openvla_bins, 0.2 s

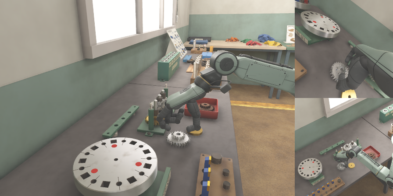R 103 111 696, -2 96 29, -100 -4 7, 31, tips 22 22 130, 22 90 131, 8 53 89, -13 48 80. Base. Camera 395, -1 -93 -37

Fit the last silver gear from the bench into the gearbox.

128 138 132 128 131 129 68 128 128 128 128 128 128 128 128 128 128 128 128 128 128 128
